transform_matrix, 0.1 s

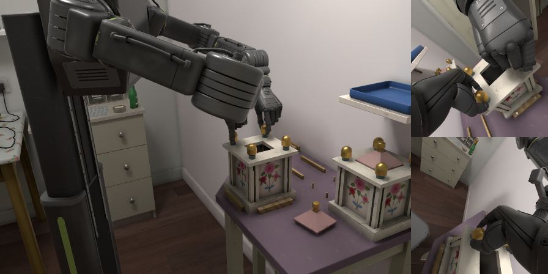R 345 51 176, 0 -3 -100, -5 100 -3, 13, tips 12 22 104, 13 59 105, 5 36 60, -8 34 54, -18 33 49. L 439 103 177, -1 3 -100, -39 92 3, 12, tips 12 -24 103, 13 -59 105, 6 -36 58, -8 -34 52, -18 -33 47. Base. Camera 352 -877 555, -8 92 -37, 100 6 -6
right matrix: -0.999 -0.046 0.003 0.345 -0.047 0.998 -0.030 0.051 -0.001 -0.030 -1.000 0.176; gripper: 0.013; thumb: 0.012 0.022 0.104; index: 0.013 0.059 0.105; middle: 0.005 0.036 0.060; ring: -0.008 0.034 0.054; little: -0.018 0.033 0.049
left matrix: -0.921 -0.389 -0.011 0.439 -0.389 0.921 0.028 0.103 0.000 0.030 -1.000 0.177; gripper: 0.012; thumb: 0.012 -0.024 0.103; index: 0.013 -0.059 0.105; middle: 0.006 -0.036 0.058; ring: -0.008 -0.034 0.052; little: -0.018 -0.033 0.047
base: 0.000 0.000 0.000

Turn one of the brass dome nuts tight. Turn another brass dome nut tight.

right matrix: -0.808 -0.590 0.004 0.348 -0.590 0.808 -0.007 0.054 0.001 -0.008 -1.000 0.180; gripper: 0.000; thumb: 0.013 0.028 0.103; index: 0.013 0.053 0.104; middle: 0.005 0.037 0.061; ring: -0.009 0.034 0.055; little: -0.018 0.033 0.050
left matrix: -0.550 -0.835 -0.005 0.440 -0.835 0.550 0.006 0.101 -0.002 0.008 -1.000 0.179; gripper: 0.001; thumb: 0.014 -0.033 0.102; index: 0.014 -0.049 0.103; middle: 0.006 -0.036 0.060; ring: -0.008 -0.034 0.054; little: -0.018 -0.033 0.049
